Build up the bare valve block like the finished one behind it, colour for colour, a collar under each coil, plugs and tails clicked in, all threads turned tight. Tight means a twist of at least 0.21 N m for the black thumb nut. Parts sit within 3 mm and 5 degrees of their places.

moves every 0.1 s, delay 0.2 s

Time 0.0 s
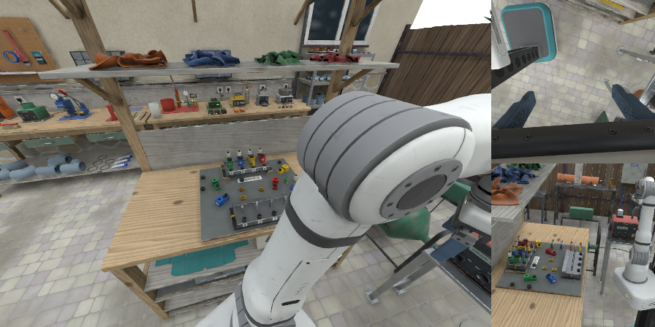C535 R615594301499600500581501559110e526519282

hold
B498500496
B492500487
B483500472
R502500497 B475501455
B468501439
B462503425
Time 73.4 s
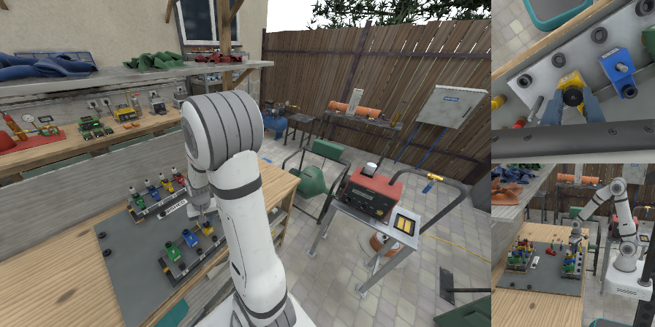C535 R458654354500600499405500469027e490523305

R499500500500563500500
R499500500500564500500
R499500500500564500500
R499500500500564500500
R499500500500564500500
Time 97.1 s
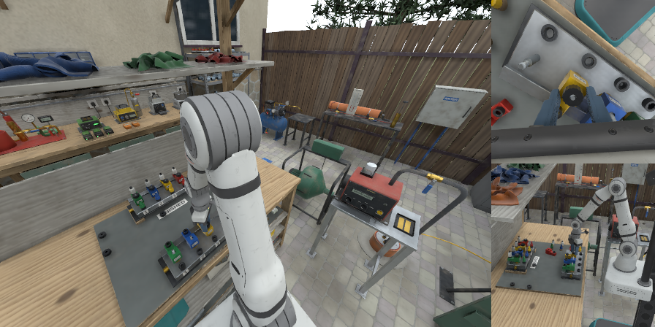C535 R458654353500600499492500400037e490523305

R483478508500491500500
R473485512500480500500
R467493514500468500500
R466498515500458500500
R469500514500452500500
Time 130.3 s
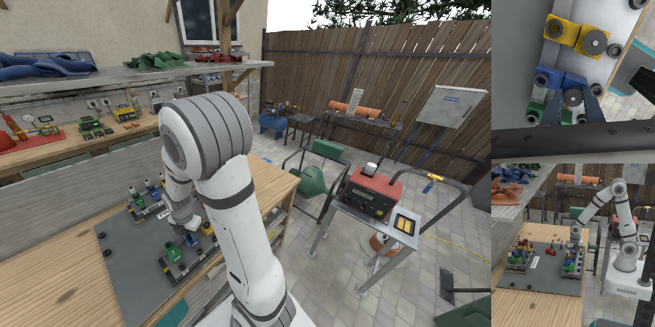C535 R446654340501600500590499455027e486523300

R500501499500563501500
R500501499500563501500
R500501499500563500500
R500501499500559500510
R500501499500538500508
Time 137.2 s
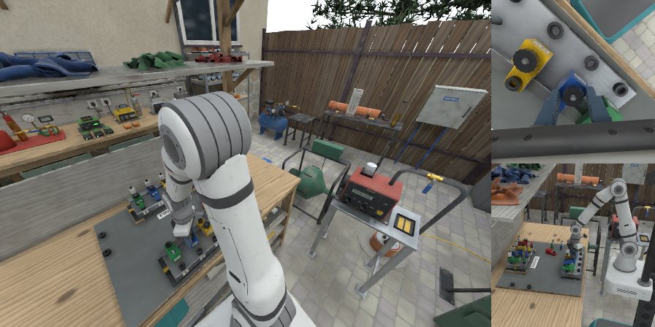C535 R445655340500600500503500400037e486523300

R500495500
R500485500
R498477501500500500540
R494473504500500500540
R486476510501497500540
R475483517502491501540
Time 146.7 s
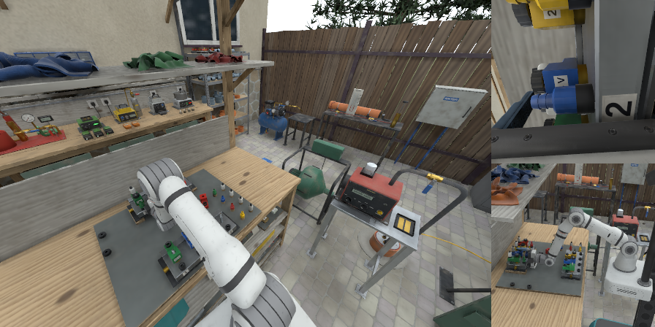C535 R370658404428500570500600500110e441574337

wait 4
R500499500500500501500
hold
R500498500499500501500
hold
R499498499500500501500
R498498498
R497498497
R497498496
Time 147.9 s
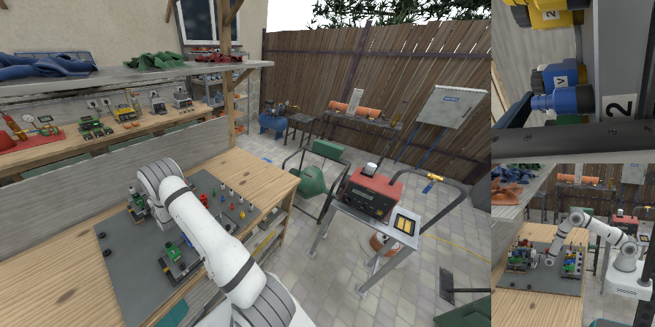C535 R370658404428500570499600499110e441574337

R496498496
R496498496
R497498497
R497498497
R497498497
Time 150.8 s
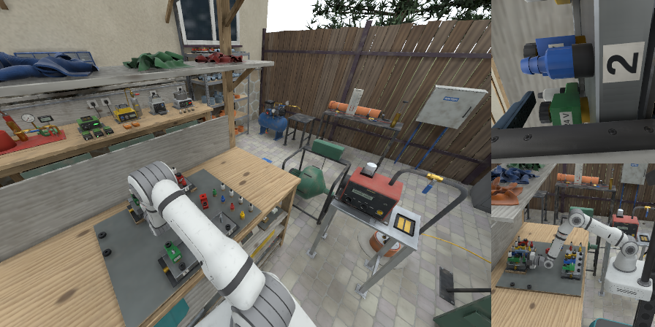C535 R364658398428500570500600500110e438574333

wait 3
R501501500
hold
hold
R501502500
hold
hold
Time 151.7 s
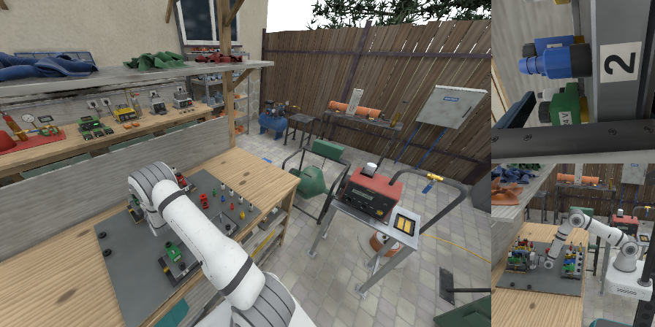C535 R364659398428500570499600500109e437574333

R501502500500500499500
hold
hold
hold
hold
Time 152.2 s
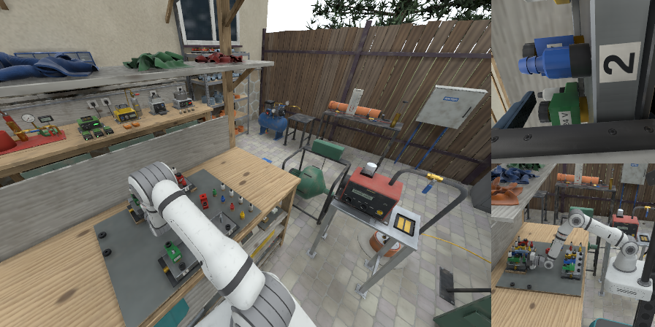C535 R365659398428499570499600500109e437574333

R501502499
hold
R502502498
hold
R503502497
R503502497
R503502497
R503502497
R504502496
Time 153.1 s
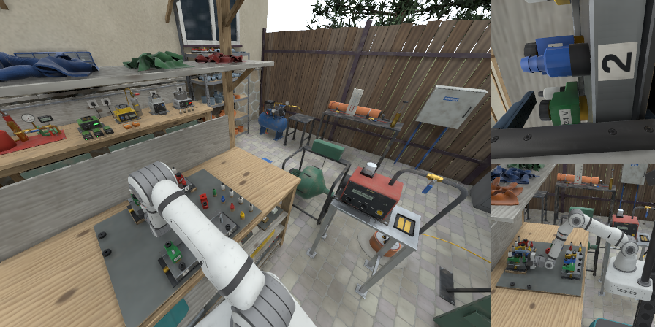C535 R365659397428499570499600500109e437574333

R504502496
R503502497
R503502497
R504502496
R504502496
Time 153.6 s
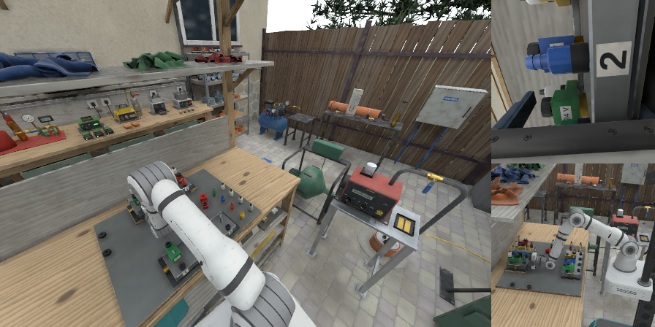C535 R366659396428499570499600500109e437573333

R502502497
R502502498
R503502497
hold
R502502498
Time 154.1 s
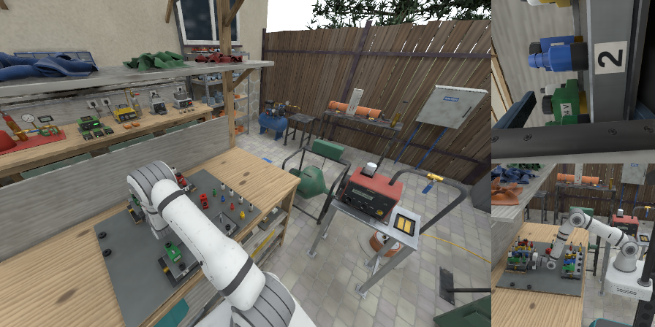C535 R368659395428499570499600501109e438573333

hold
hold
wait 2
R502502498499501499500
R504502497499503499500
R505502496499504499500
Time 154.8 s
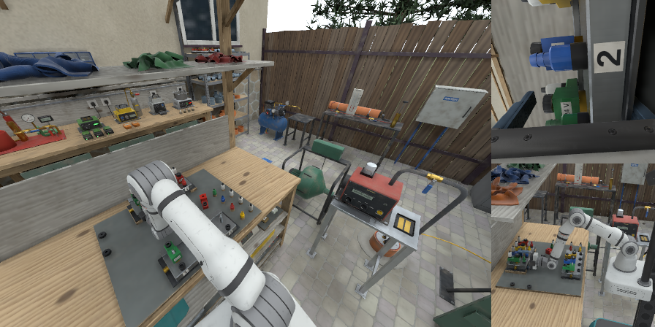C535 R368659395428499570499600501109e438573333

R504502496499504499500
R504502497499504499500
R504502497499504499500
R505502496499504499500
R505502496499505499500
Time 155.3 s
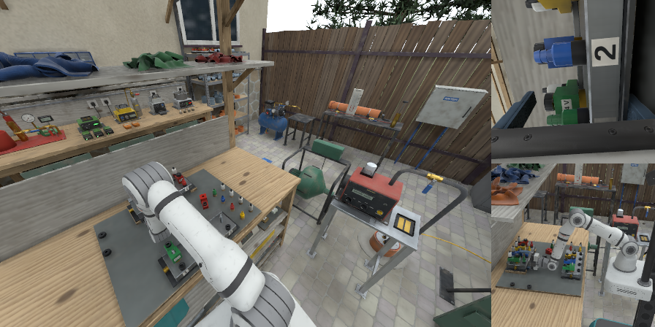C535 R370659393434499575499600501109e436572330

R504502497499506499500
R504502497499506499500
R504502496499506499500
R505502496499506499500
R504502496499507499500
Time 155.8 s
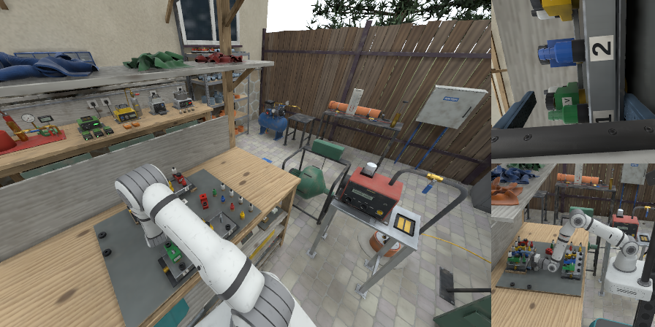C535 R372659392441499581499600501109e434572326

R504502497499507500500
R504502497500507500500
R504502497499507499500
R504503497499507499500
R504502497499506499500
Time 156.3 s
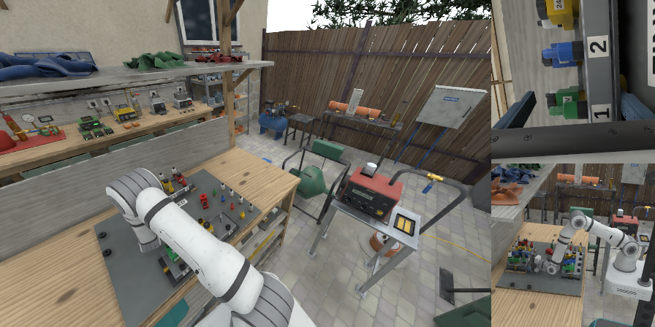C535 R374659390451499587500600501109e431572322

R504502497499505499500
R505502496499505499500
R504502496499505500500
R503502497499504500500
R503502496499504499500
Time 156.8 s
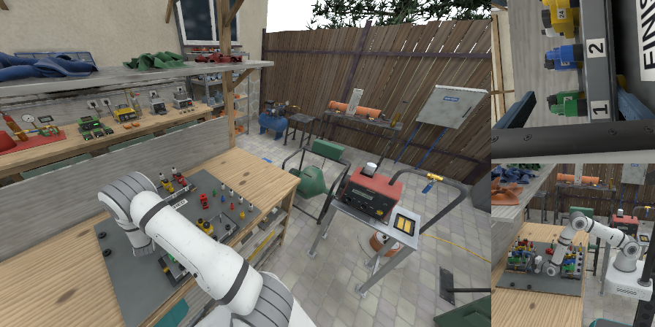C535 R375659389460499592500600501109e429573319

R504503495499504499500
R504502495499504499500
R504503497499504500500
R504503496498504499500
R505503495498504499500
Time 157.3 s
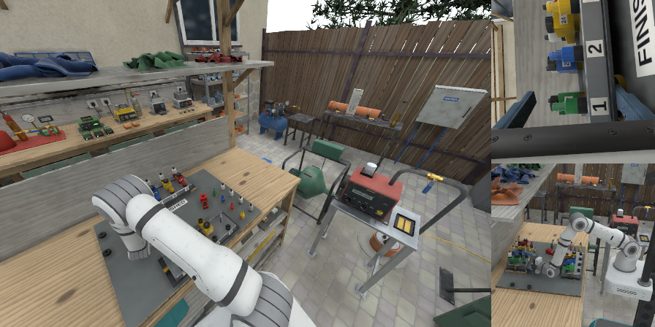C535 R376658387465498594500600502109e428573317

R506503494498504499500
R507503493498504499500
R501499499500499500500
R500499500
hold
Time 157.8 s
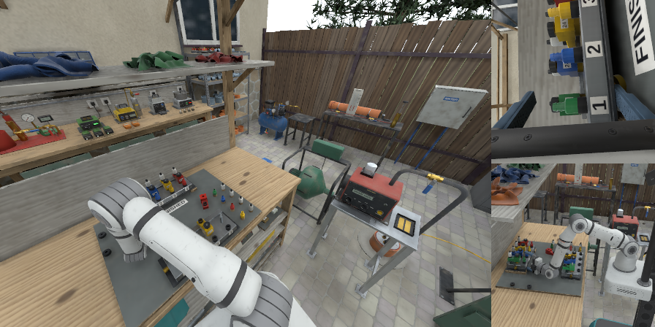C535 R377658387470496595498600503110e427574316

hold
hold
hold
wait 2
R500499500499501499500
R500498500
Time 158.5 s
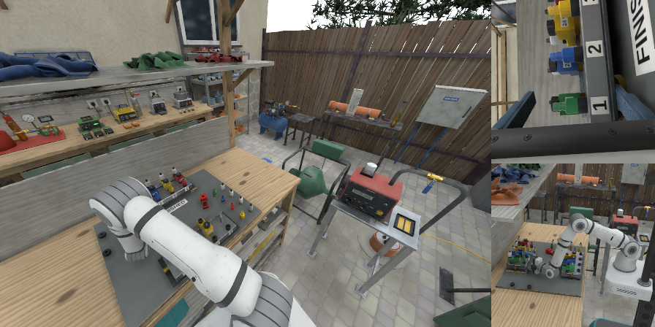C535 R377658387469497595499600502110e427574316

R500498501499500499500
R500498501
R500498502
R500498503
R499498505
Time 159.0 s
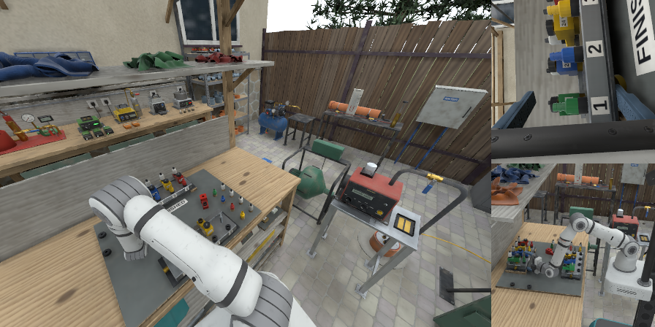C535 R377658387469500595500600500110e428573316

R499498506
R499498507
R499498506
R499498506
R499498506
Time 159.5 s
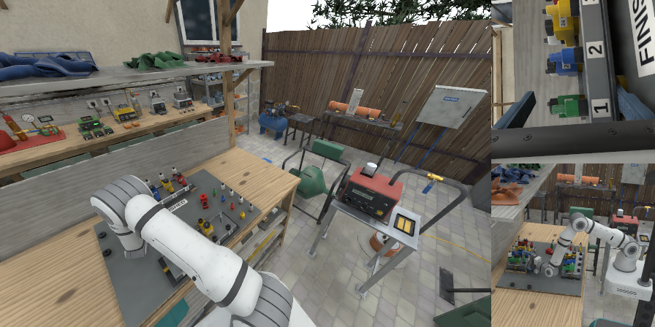C535 R376658389469500595500600500110e428573317

R499498506
R499498505
R499498505
R499498504
R500498504
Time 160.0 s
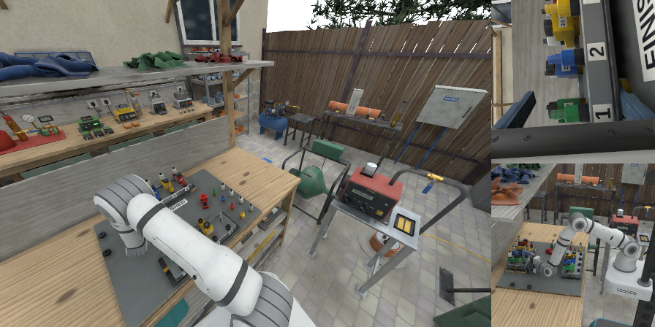C535 R376658391469500595500600500110e428573318

R500499503501500500500
R500499503500500500500
R500500502
R500501501500500500500
R500501501499500499500
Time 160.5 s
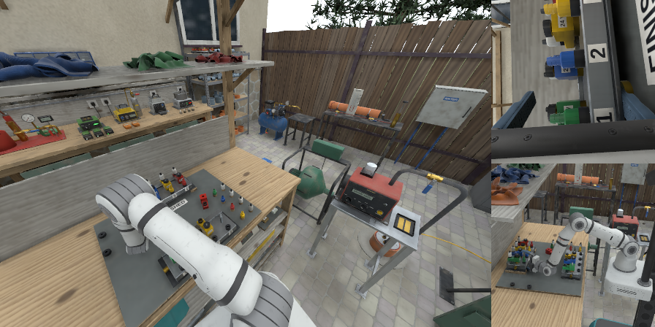C535 R375658393469501595500600499110e429573319

R500502500
hold
R500502500
R500502500499500500500
hold
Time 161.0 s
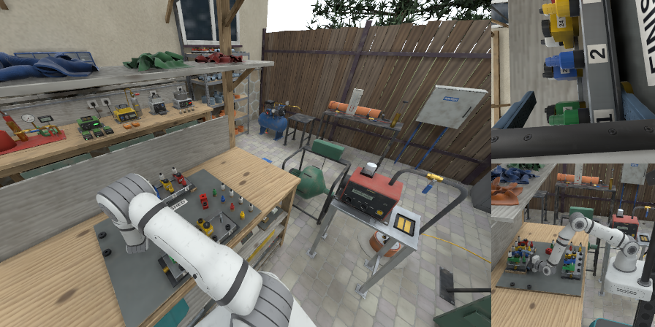C535 R375659393469501595501600499109e429574319

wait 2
R500502499
hold
R501502498499500499500
R502502497
R502502496
R503502496498500500500
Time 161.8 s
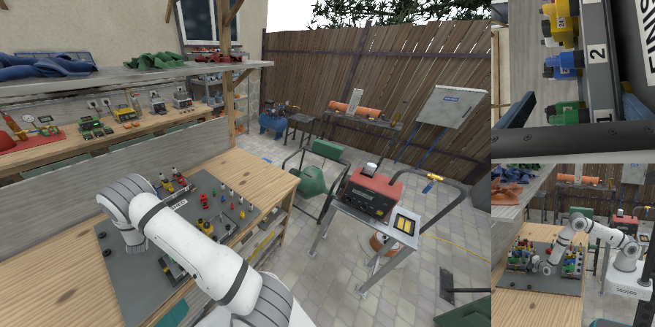C535 R375659393469502595501600498109e429573319

R503502495
R503502494498501499500
R504502493
R504502492
R504502493
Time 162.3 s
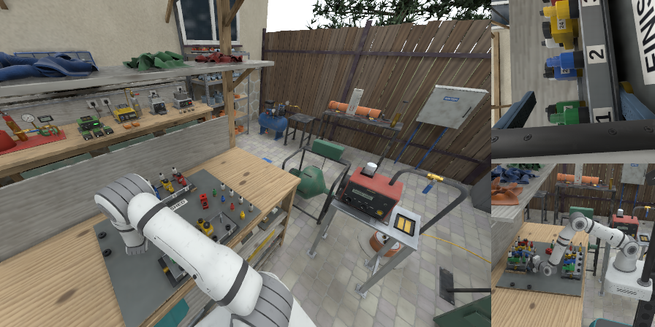C535 R376659392470502595501600498109e429573318

R503502495
R504502494
R505502493
R504502494498501499500
R503502496
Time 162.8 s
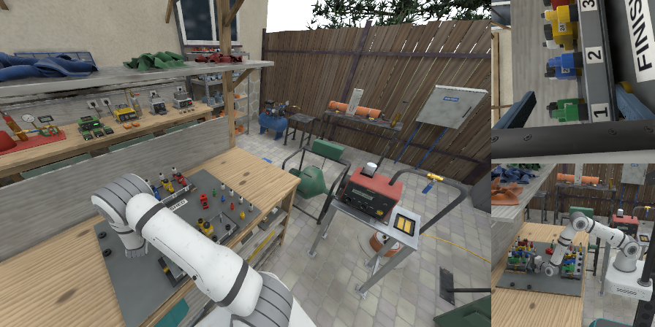C535 R378659389470503595501600497109e428571317

R503502495
R504502494
R504502494
R503502495
R503502495
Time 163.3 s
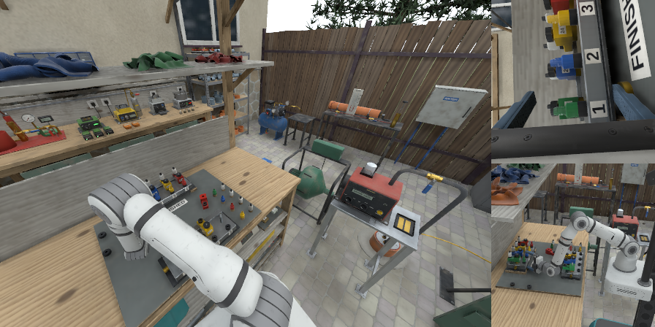C535 R380659387471503596501600497109e429570315

R503502495
R503502494499501499500
R504502494
R503502495
R504502496
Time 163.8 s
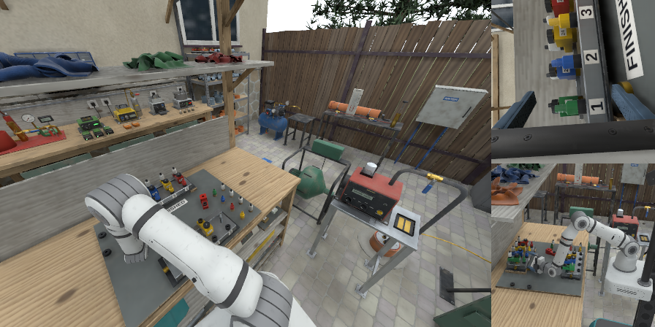C535 R381659384471503596501600497109e428570314

R504502495
R504502494
R503501494
R503502495498501500500
R503502495
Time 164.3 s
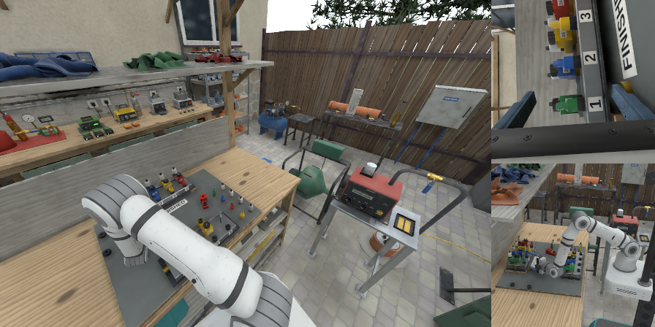C535 R382658382472504596501600497109e428569313

R504501494
R503501495
R503501495
R503502495
R504501495499501499500
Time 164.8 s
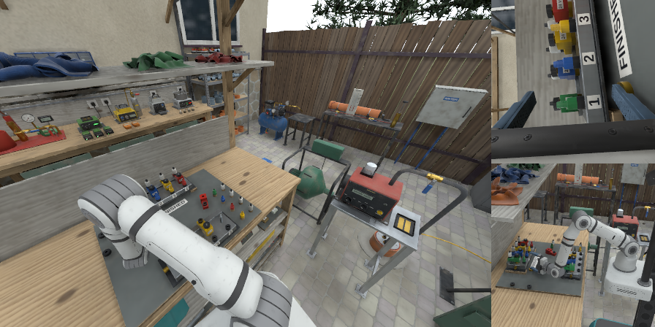C535 R384658380472504596501600496109e428568311

R504501495
R503501495
R503501495
R503501496
hold
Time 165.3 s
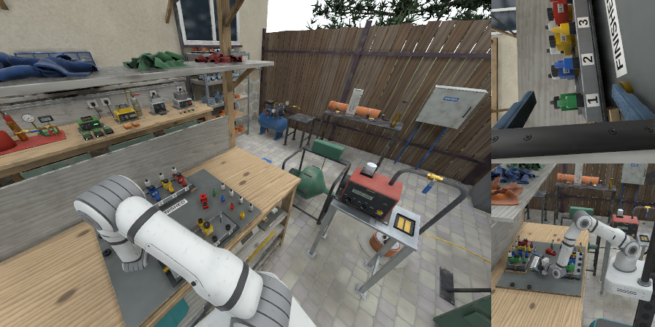C535 R385658377473505596502600495109e428567310

hold
hold
R500497499
R500492499498500500500
R500489499496499501500
R500490500493497502460
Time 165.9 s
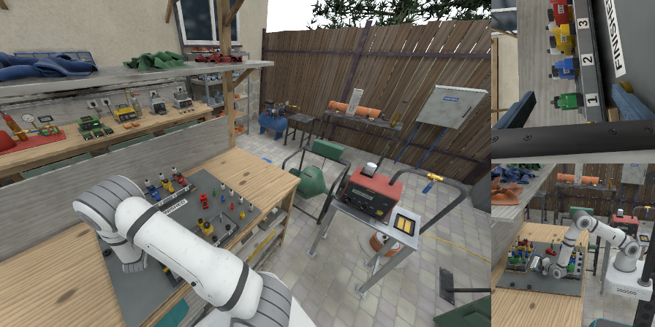C535 R386658377473505596502600495110e429565309

R498491500489493505460
R497493499485489508460
R497496498482486510500
R496500497479484509460
R495503497478483505460
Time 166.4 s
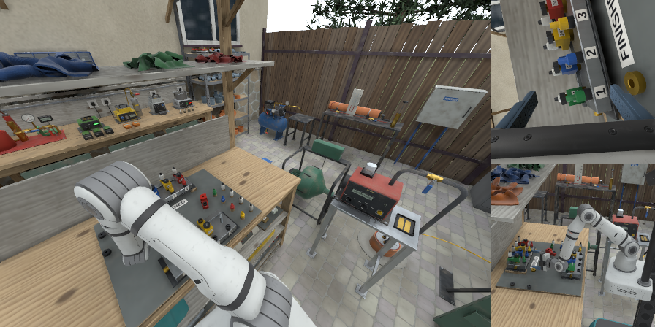C535 R385653376461520590495597476096e439553310

R496504496479482499468
R498504495484481491500
R499504496489479484500
R499504497494478477500
R500504498499476472500
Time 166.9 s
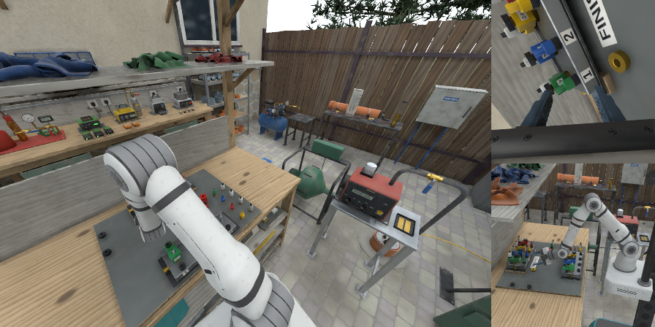C535 R383655374439545565504584446055e451544314

R501504498504474468500
R503504499507473468500
R502503499507475473500
R502502500505479479500
R501502500503482483500
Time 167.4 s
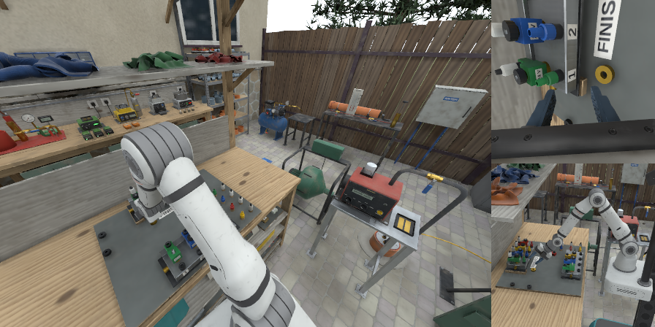C535 R383657373447575540564566461050e459539315

R501503500503481483500
R501504499503473479500
R502506499502466476500
R502509500501464476500
R503512500499464478500
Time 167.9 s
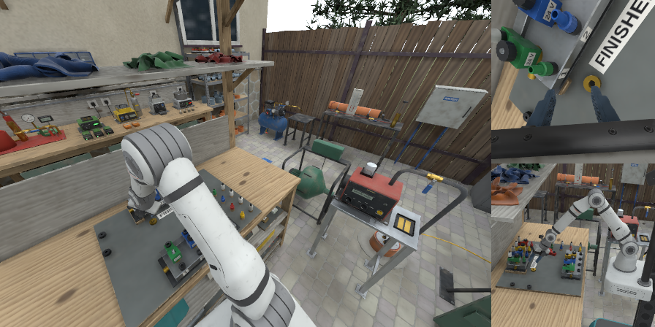C535 R384659373466590526594534504050e457542318

R503513500497466481500
R502514500496470484500
R502515500496475487500
R501514500495480489500
R502512500495487492500
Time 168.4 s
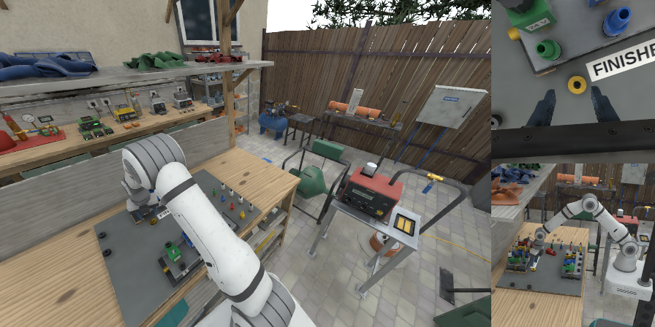C535 R385665373489599508581504558050e449551324

R501511500496492494500
R501508500498497496500
R500505500499499498500
hold
hold
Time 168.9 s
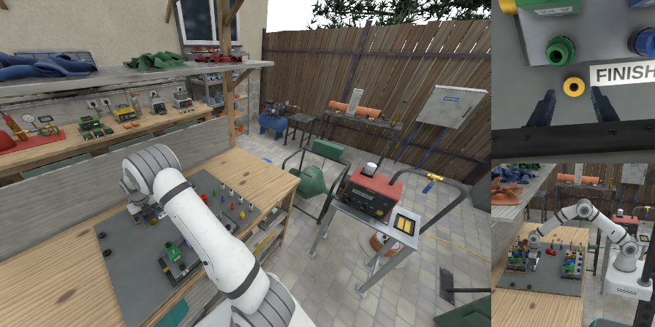C535 R386671373500600500570500571050e446558327

R500501500
R500506500
R501511501
R501513501
R500511501
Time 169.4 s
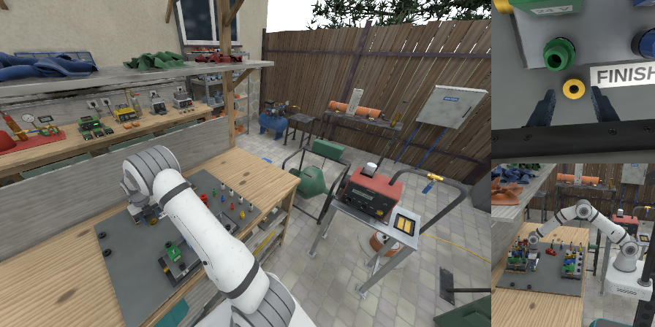C535 R386673374500600500570500571050e445558327

R500506500
R500502500
hold
hold
R500500500500500500473
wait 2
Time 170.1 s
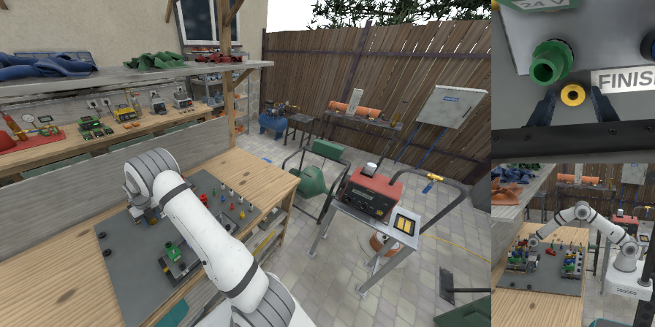C535 R386677374500600500570500571050e444561328

hold
hold
hold
R501496499
R501488499
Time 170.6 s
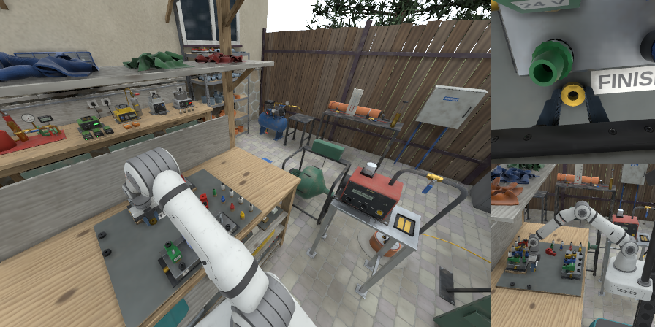C535 R386677374500600500570500571032e444561329

R508481499
R520477499
R533476498
R543475497
R550476495
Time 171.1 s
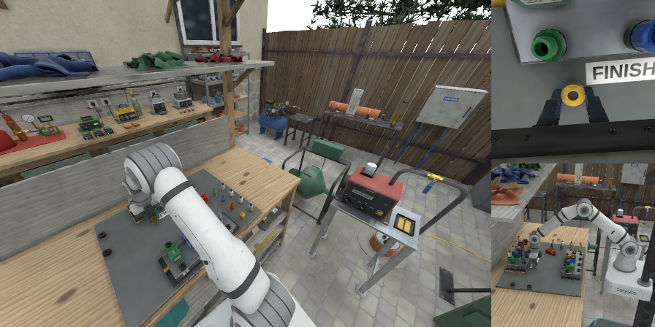C535 R392669373500600500570500571032e451552326

R553477495
R554479495
R553481496
R554482496
R555483496499500499500
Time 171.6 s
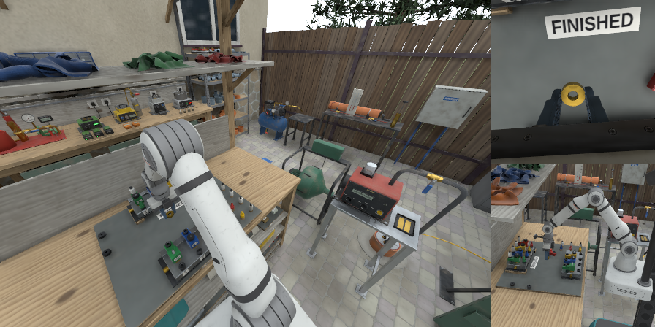C535 R418657371499600500570500571032e469536320

R555484496
R555485496
R555487496
R556488495
R554492496
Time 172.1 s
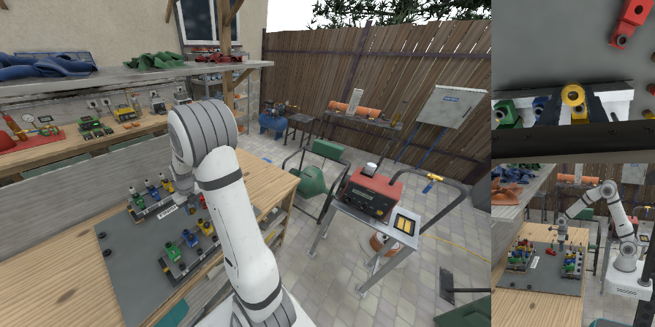C535 R446649369500600499570501571032e486526312

R549495496
R538501497
R524505499
R512506500
hold
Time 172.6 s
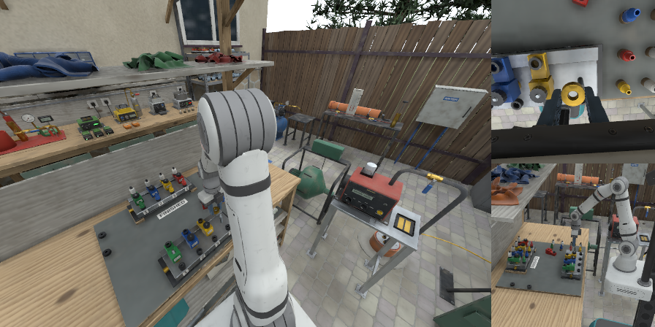C535 R470647366500600499570501571032e496522306

R501501500
hold
hold
hold
R500507501
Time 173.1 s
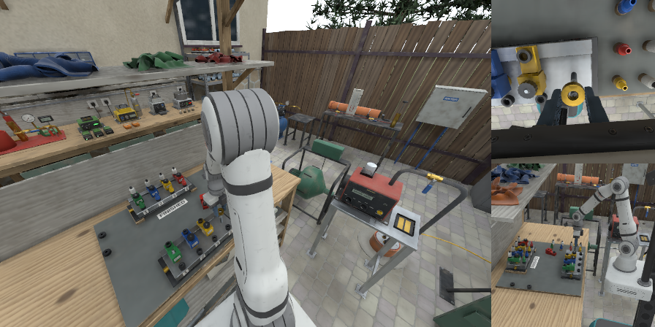C535 R472648366500600499570501571032e496523307

R499515502
R499524502
R500527501
R501529500
R500527500
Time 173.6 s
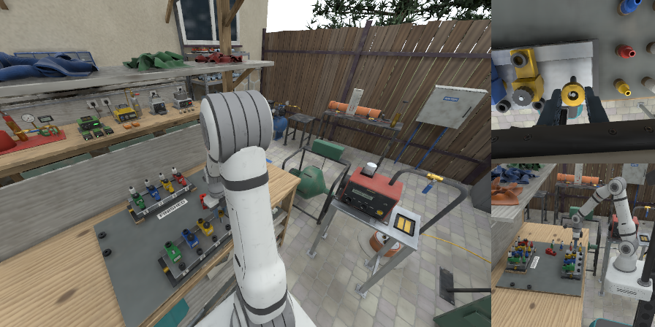C535 R472656367500600499570501571032e494525314

R500521499
R500513499
R500506500
hold
R500500500
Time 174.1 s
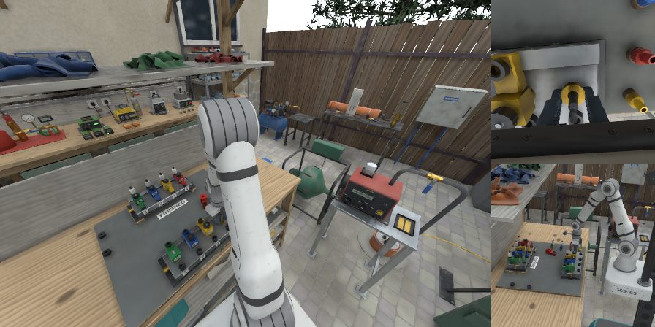C535 R472666367500600499570501571032e491529321

hold
R500500500500500500510
R500500500
hold
hold
R500498500
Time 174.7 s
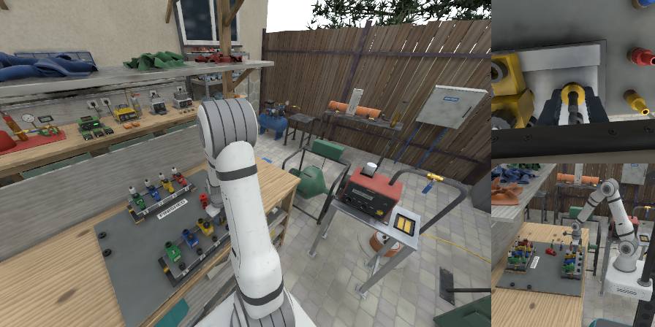C535 R472667367500600499570501571041e491529321

R500490500
R500482500
R499476502500496500500
R496474506500489500510
R491478513500478500500
